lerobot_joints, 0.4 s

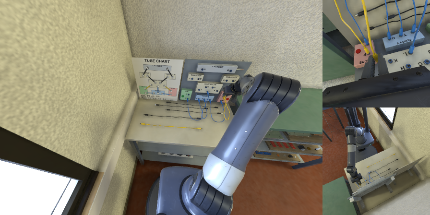R joints 27 48 63 20 43 -40, 668 -249 945, 51 1 -86, -2 100 0, 11. Torso joints 463. Camera 19 161 1486, 66 7 -75, 11 -99 0
{"j1.pos": 26.9, "j2.pos": 47.9, "j3.pos": 62.8, "j4.pos": 20.3, "j5.pos": 43.4, "j6.pos": -39.6, "grip.pos": 10, "t1.pos": 462.8}

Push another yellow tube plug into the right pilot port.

{"j1.pos": 25.8, "j2.pos": 48.1, "j3.pos": 63.1, "j4.pos": 19.8, "j5.pos": 42.5, "j6.pos": -38.4, "grip.pos": 0, "t1.pos": 462.7}
